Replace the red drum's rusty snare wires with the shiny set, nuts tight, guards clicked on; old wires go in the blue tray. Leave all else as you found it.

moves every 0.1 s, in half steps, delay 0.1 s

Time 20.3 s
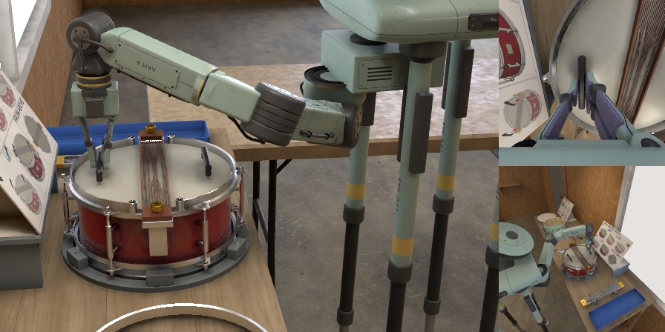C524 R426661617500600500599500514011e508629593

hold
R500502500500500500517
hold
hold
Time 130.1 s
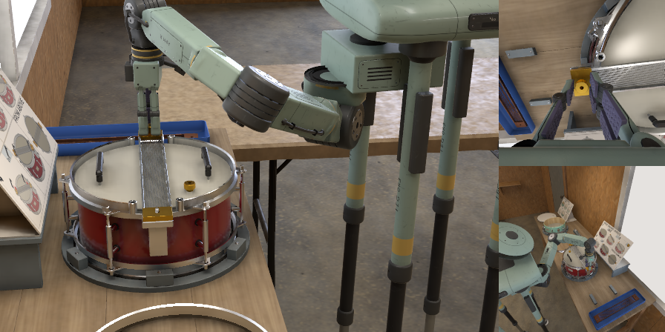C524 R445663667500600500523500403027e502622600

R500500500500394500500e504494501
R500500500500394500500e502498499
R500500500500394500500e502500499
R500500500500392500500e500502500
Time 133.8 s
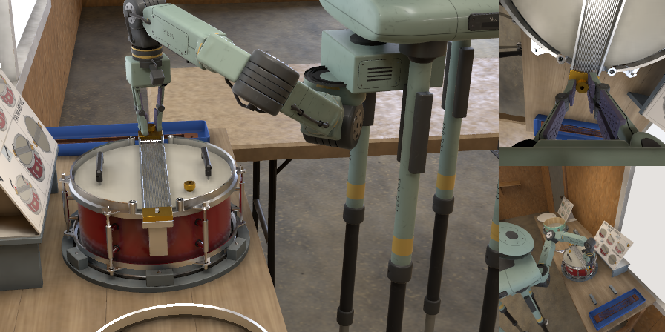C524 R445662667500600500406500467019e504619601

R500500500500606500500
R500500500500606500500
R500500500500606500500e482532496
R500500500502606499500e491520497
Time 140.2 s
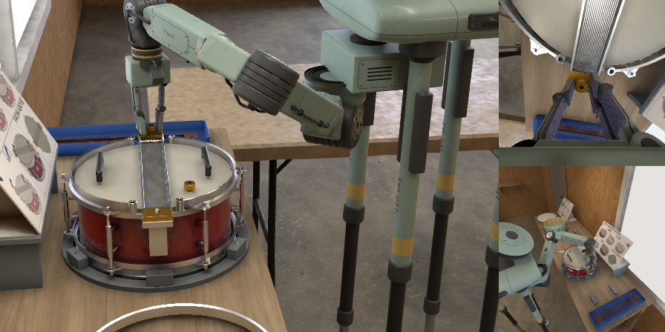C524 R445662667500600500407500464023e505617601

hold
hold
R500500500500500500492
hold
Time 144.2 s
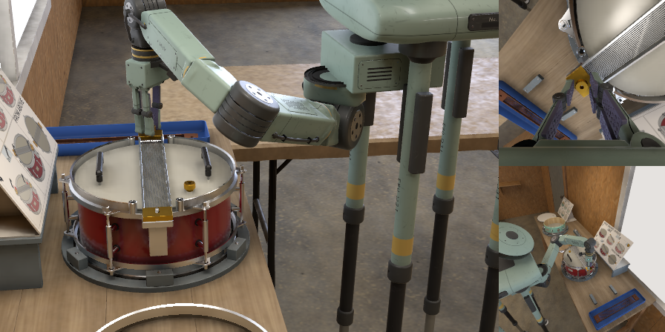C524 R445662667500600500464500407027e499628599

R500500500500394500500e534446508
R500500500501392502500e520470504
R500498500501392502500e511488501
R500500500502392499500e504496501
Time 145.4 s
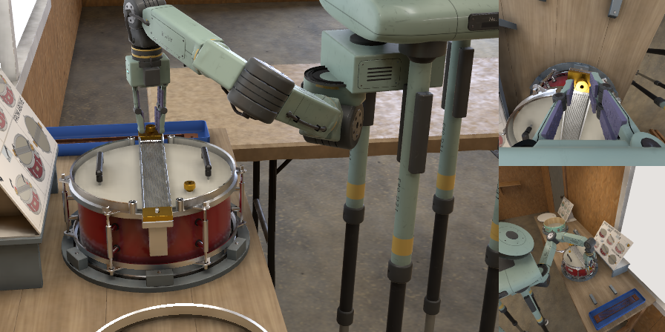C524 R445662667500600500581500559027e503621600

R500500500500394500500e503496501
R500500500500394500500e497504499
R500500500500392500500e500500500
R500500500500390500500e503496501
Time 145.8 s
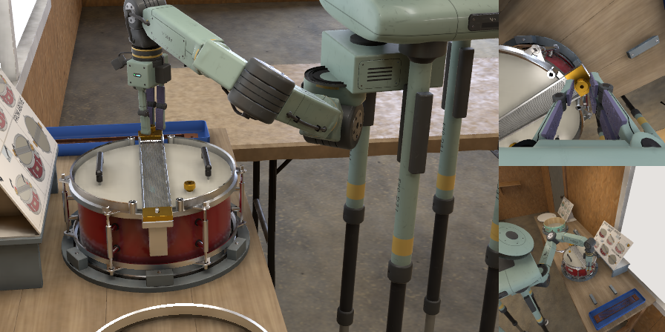C524 R445662667500600500523500597027e503621600

R500500500500392500500e497506499
R500500500500394500500e500500500
R500500500500394500500e503496501
R500500500500394500500e497504499
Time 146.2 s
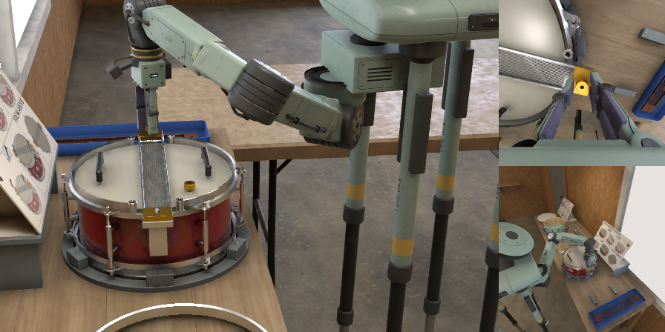C524 R445662667500600500436500576027e503620600

R500500500500400500500e503496501
R500500500500438500500
hold
R500500500500496500500
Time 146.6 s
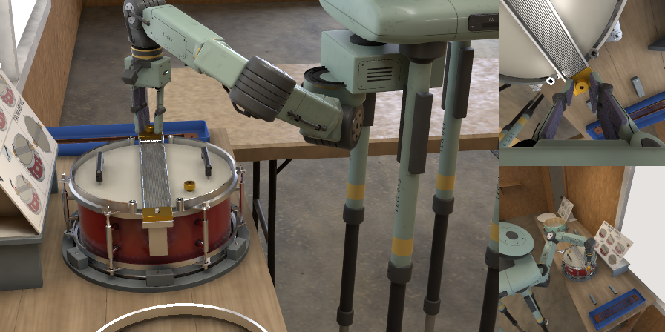C524 R445662667500600500408500538027e504619601

R500500500500500500486
R500500500
hold
hold
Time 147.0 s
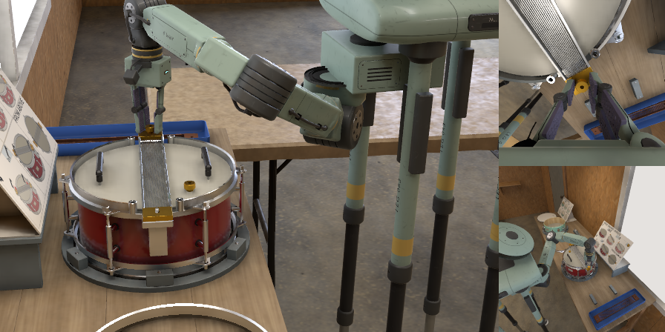C524 R445662667500600500407500538021e504619601

hold
R500500500500500500492
hold
hold
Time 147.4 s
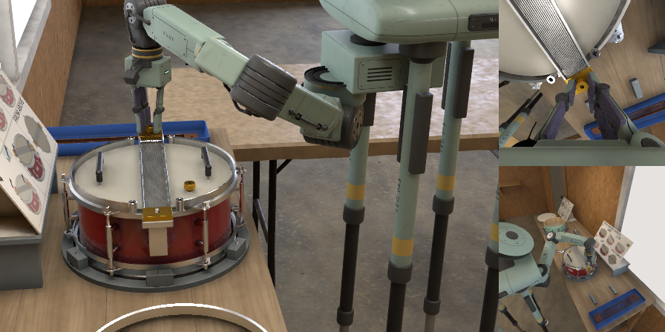C524 R445662667500600500407500538020e504619601

R499500498500544500500
R499500498500590500500
R500500500500604500500
R500500500500606500500
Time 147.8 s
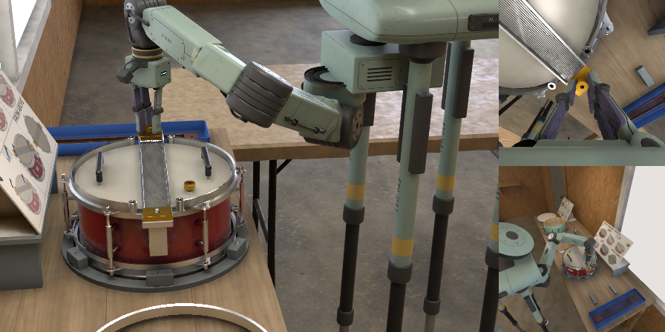C524 R445662667500600500432500573020e500626599

R500500500500606500500e484524497
R500500500500608500500e497504499
R500500500500606500500e498502501
R500500500500606500500e502498499
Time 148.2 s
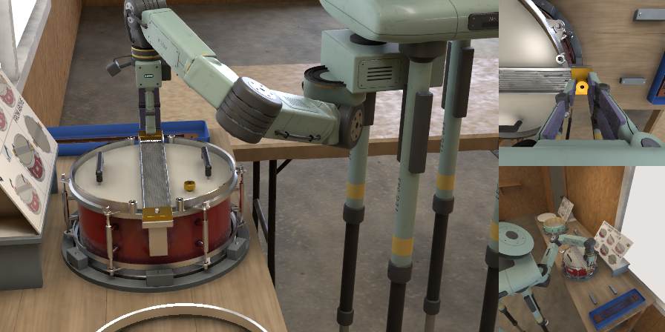C524 R445662667500600500505500600019e498630599

R500500500500608500500e500500500
R500500500500604500500e500502500
R500500500500606500500e499498503
R500500500500604500500e498502501
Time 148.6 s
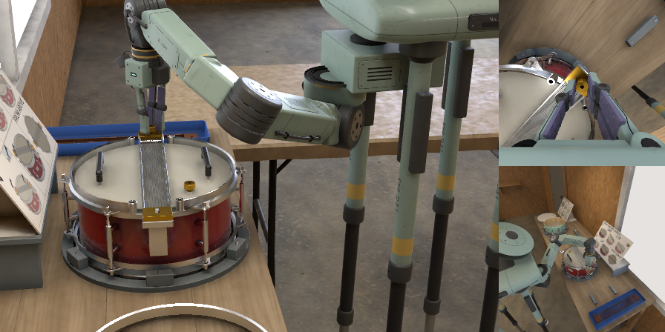C524 R445662667500600500582500557019e498629599

R500500500500606500500e502498499
R500500500500608500500e500500500
R500500500500606500500e498502501
R502500499500606500500e499498503
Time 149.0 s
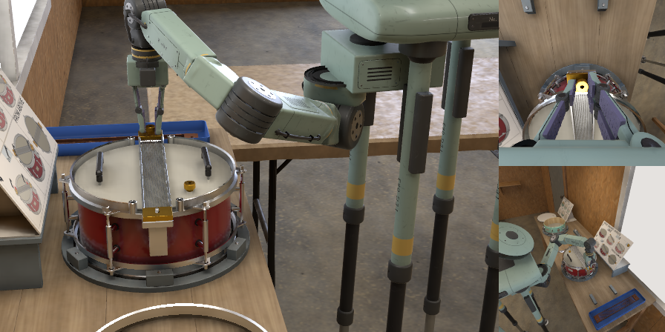C524 R445662667500600500599500490019e498630599

R502500499500608500500e498502501
R502500499500608500500e500500500
R502500499500606500500e498502501
R502500499498600501500e501496502
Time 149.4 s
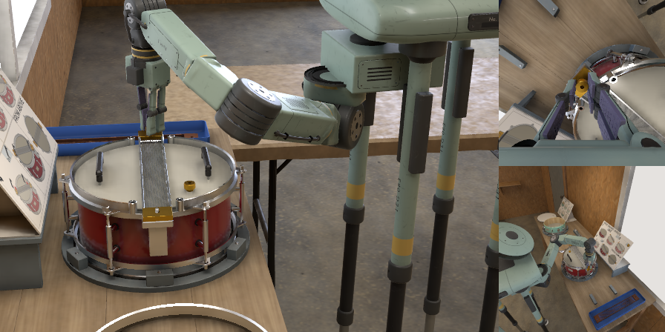C524 R445662667500600501553501415020e498630599

R499500498498562501500
R499500498500522500500
hold
hold
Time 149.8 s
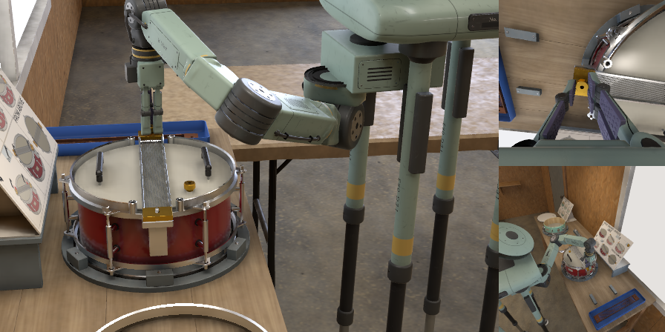C524 R445662667500600500528500404020e498630599

R499500498500500500510
hold
hold
R500500500
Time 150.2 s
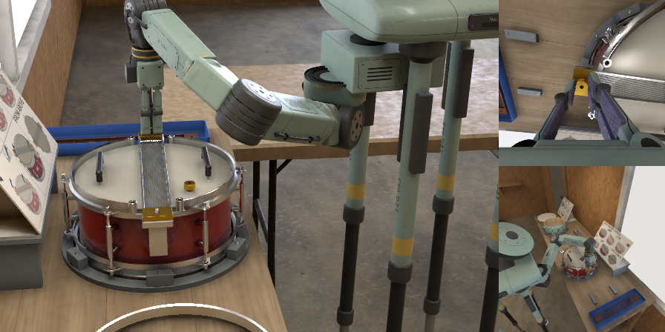C524 R445662667500600500528500404028e498630599

R500498500
R500488500
R502476499500496500504
R504466492500484500500
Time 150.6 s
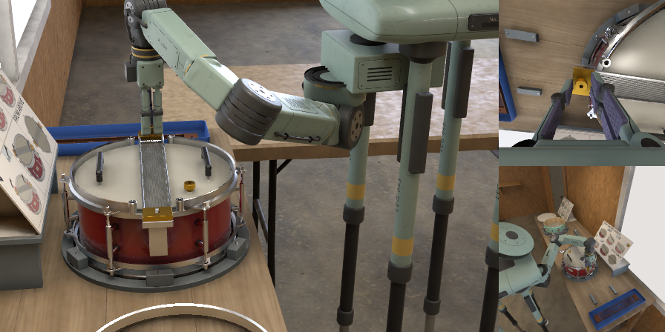C524 R445661667500600500528500404030e498629599

R506462481500468500500e527466499
R513476464500442500500e547462491
R520490451500416500500e566466482
R523498444500404500500e575468484
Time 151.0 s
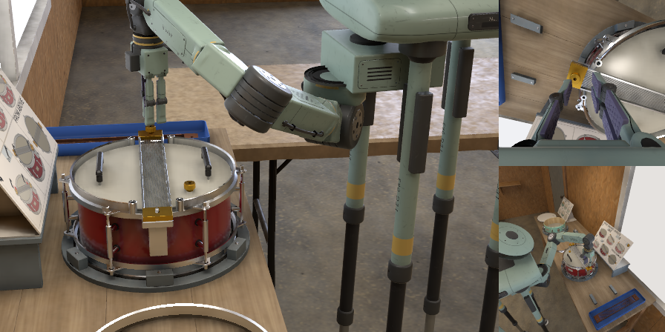C524 R447654661499600500559500419034e508621597

R522500440500402500500e578468487
R524500439500400500500e561492482
R523498442502400499500e556496484
R522500440502400499500e556498485
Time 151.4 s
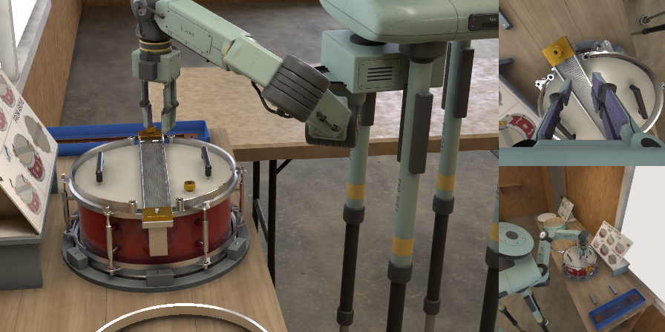C524 R452654648499600500598501482034e523618594

R524500439499398498500e555498488
R525500441499400498500e555494494
R523500442500400500500e551500494
R523500442498400501500e539520485
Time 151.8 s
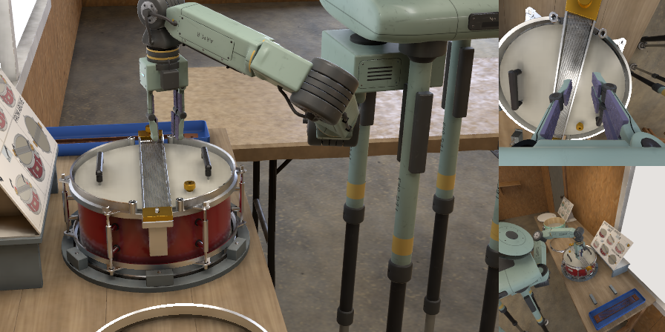C524 R458654633500600500578500563034e535618592

R522500440500398500500e532526483
R522500440500400500500e539514491
R522500440499402498500e539508496
R523500442499402498500e537510496
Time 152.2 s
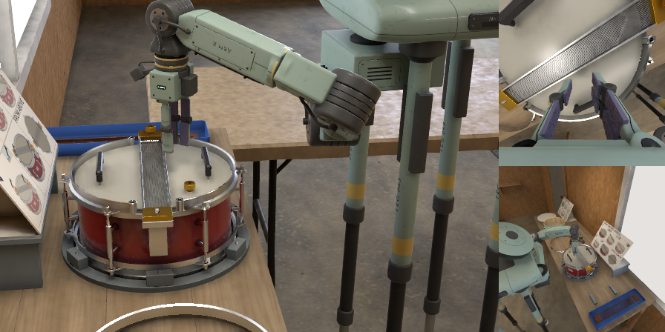C524 R463654621499600500521500598034e543622589

R523500442500400500500e537510496
R525500441500398500500e535510497
R523500442500402500500e531510498
R518508452499418498500e528504501
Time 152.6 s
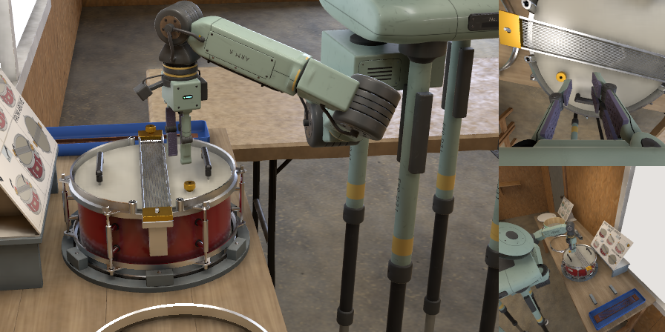C524 R468654607499600501439499579034e551625588

R515514463499436498500e527496504
R508514479498462501500
R503514491498486501500
hold
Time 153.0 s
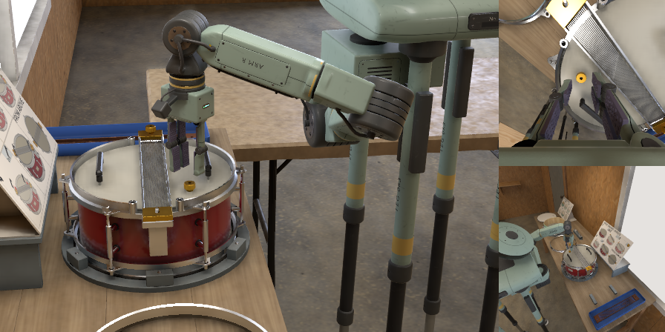C524 R470657601500600500417500556034e556624589

hold
hold
hold
hold
R500508500
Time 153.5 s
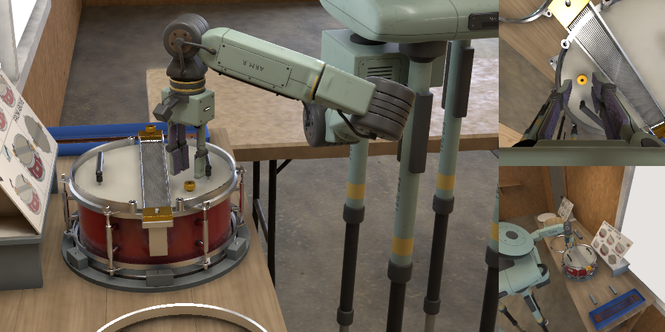C524 R470658601500600500418500557034e556624589

R501516502
R500526500
R500532500
R500528500
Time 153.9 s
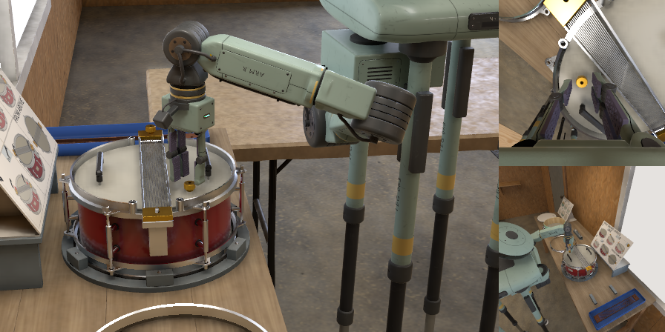C524 R470664602500600500418500557034e556627588

R500518500
hold
R500502500
R500500500500500500478
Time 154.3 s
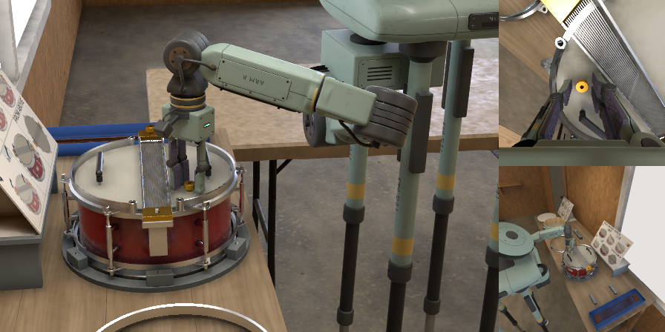C524 R470665601500600500418500557034e557628587

hold
hold
hold
hold
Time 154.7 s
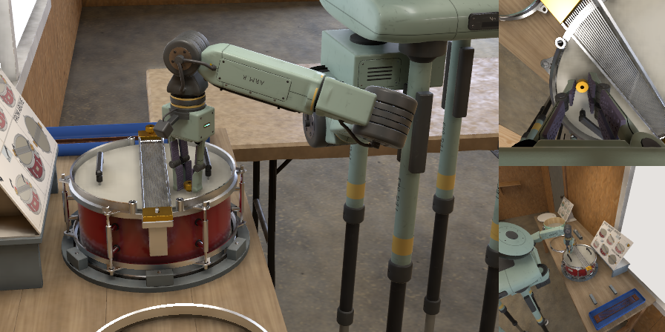C524 R470665601500600500418500557020e557628587

hold
hold
hold
hold
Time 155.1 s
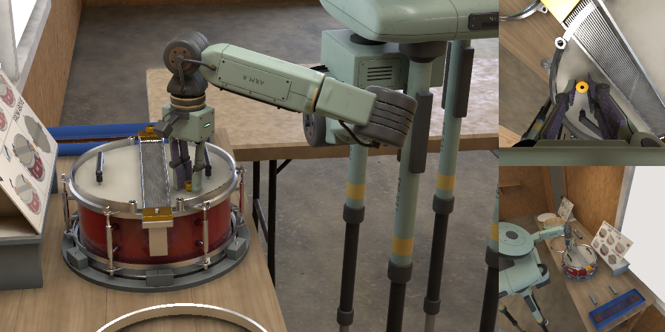C524 R470665601500600500418500557020e557628587

hold
R500490500
R500478500500498500500
R496468495500490500500
R494462487500476500500e484490503
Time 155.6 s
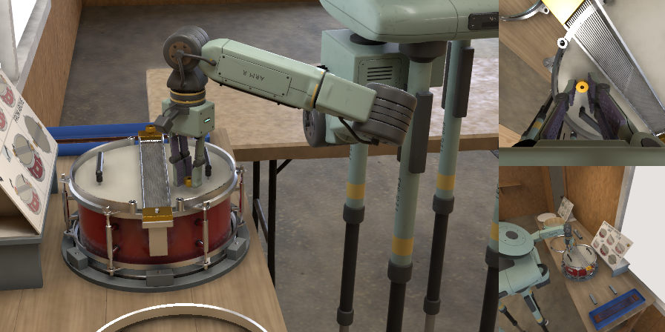C524 R470661601500600500416500554020e556625588

R487472473500450500500e484494501
R480488458500426500500e483496499
R477496449500410500500e480498498
R476500447500404500500e481496500
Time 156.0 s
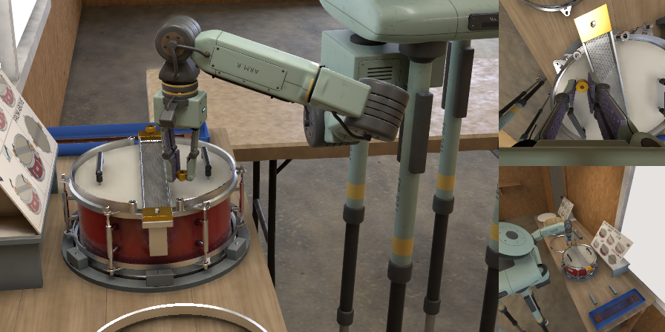C524 R466657591500600501400500496020e552625588

R476500447498402501500e479496501
R475498445498400501500e474500498
R476500447498404501500e475494502
R477502449498408501500e477496501
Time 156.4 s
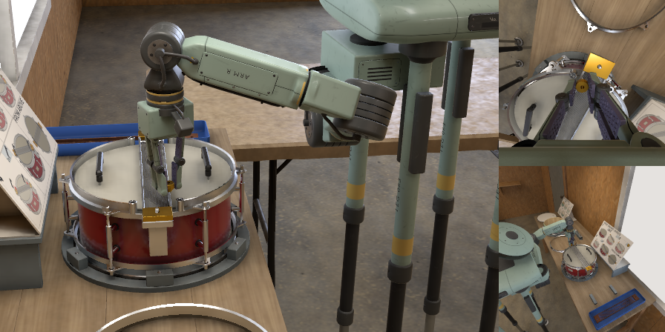C524 R461657581500600500423500436020e546624588

R480506460498424501500e478500499
R487512473500448500500
R494512487500474500500
R499510496
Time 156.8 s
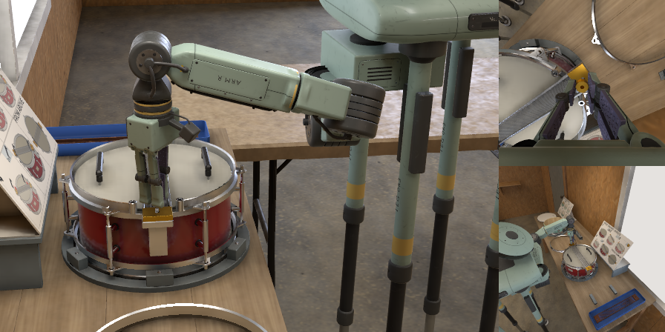C524 R458659574500600500456501410020e543624588

hold
hold
hold
R500502500
R501504502
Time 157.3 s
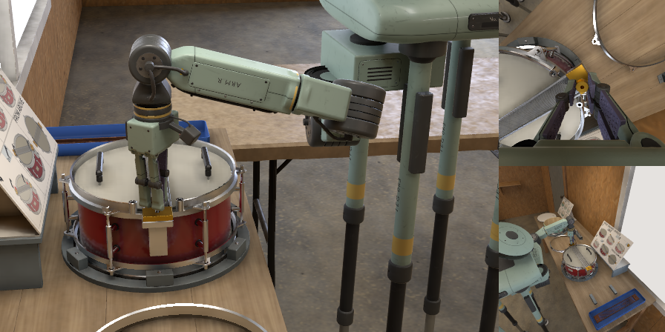C524 R458660574500600500456500410020e543624588

R501504502
R500504500
R500506500
R500508500
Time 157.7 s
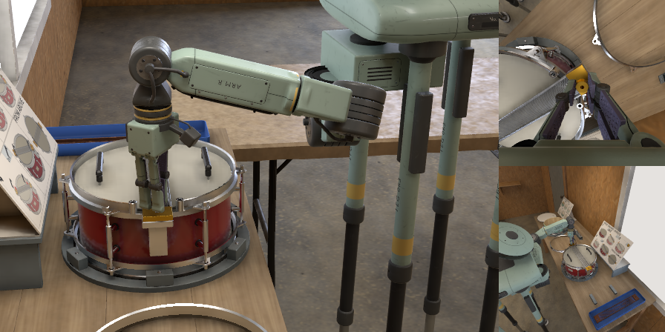C524 R458661574500600500456500410020e544625588

R500506500
R500504500
hold
hold
R500504500500542500500
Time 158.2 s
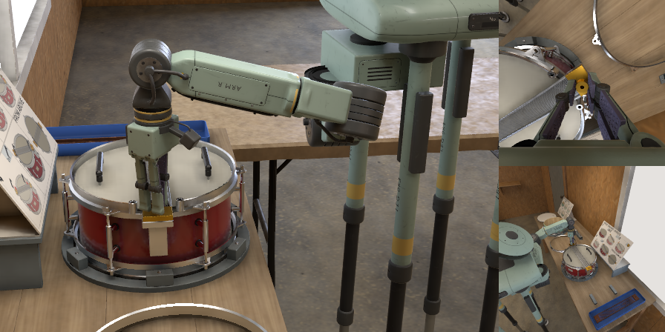C524 R458662574500600500456500410020e544625587

R500504500500586500500
R500504500500604500500
R500504500500602500500
R500504500500604500500e499510496
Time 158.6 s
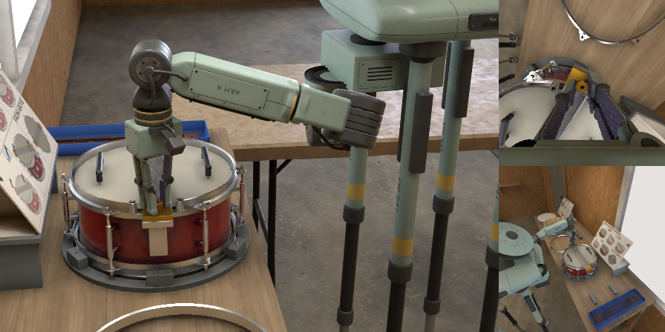C524 R458662574500600500408500460020e543630586

R500504500500602500500e502502499
R498504501500604500500
R498504501500604500500e500500500
R498502501500604500500
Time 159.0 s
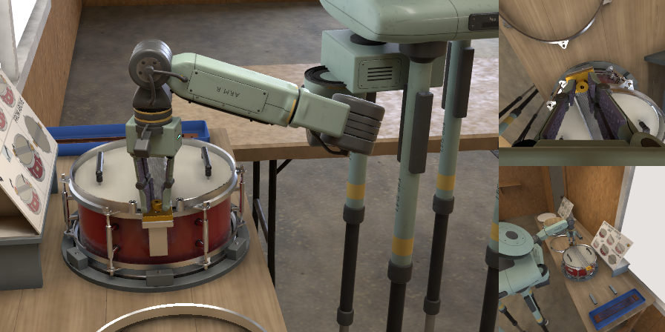C524 R458662574500600500407500536020e543630585

R498502501500602500500e499510496
R498502501500604500500e503496501
R498502501500602500500
R498502501500604500500e500502500
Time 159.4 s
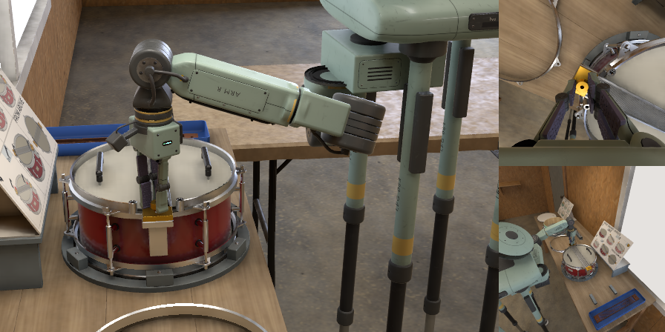C524 R458662574500600500458500591020e543630585

R499502503500604500500e503492503
R499502503500602500500
R499502503500604500500e497506497
R499502503500604500500e501494502
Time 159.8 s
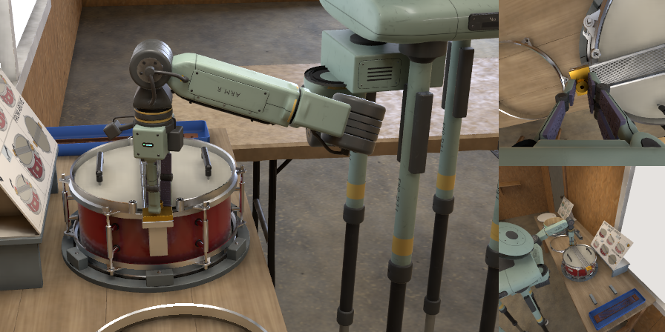C524 R458662574500600500544500590020e543630585

R499502503500602500500
R499502503500602500500e497508497
R499502503500604500500e501494502
R499502503500604500500
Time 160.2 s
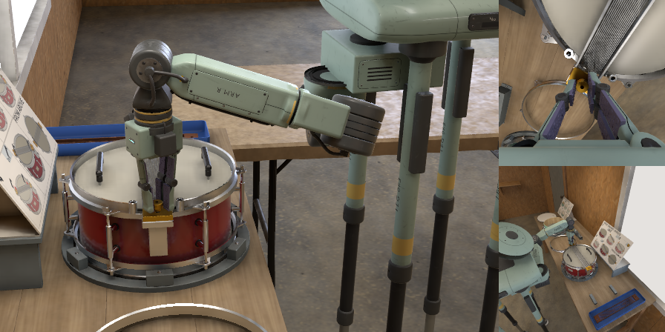C524 R458662574500600500590500543020e543630585

R501502502500604500500e499506498
R501502502500602500500e503494503
R501502502500604500500
R501502502500604500500e500498500
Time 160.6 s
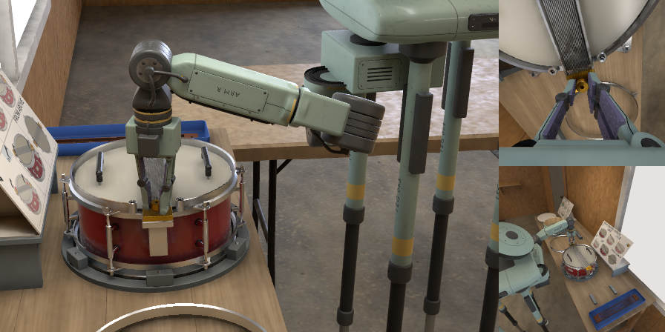C524 R458662574500600500595500467020e543631585

R501502502500604500500e503492501
R501502502500602500500
R501502502500594500510
R501502502500558500507
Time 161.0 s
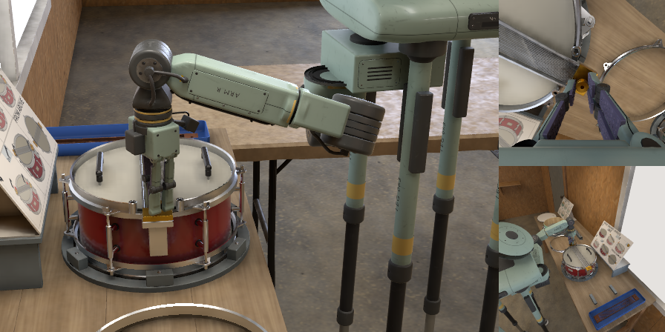C524 R458662574500600500546500411021e542632585

R500502500500522500500
hold
R500500500500492500500
R500500500500452500500
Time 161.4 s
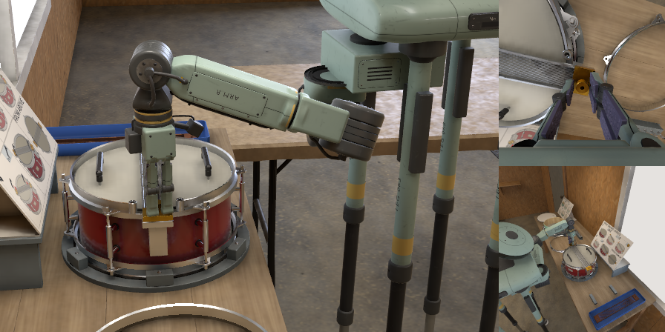C524 R458662574500600500539500408027e542632585

R500500500500412500500
R500498500500394500500
R500500500500392500500e506468513
R500500500500392500500
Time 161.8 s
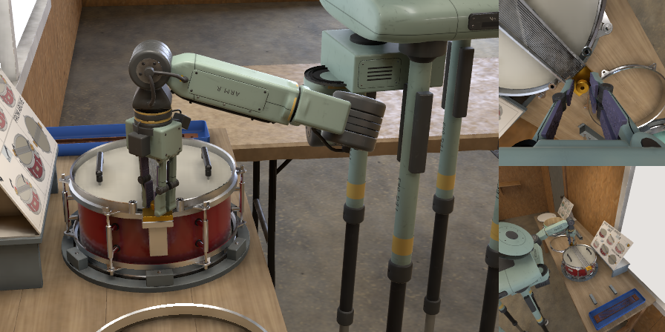C524 R458662574500600500591500459027e544627587

R500498500500392500500
R500500500500394500500e501498502
R500500500501392502500
R500500500501390502500e501508496
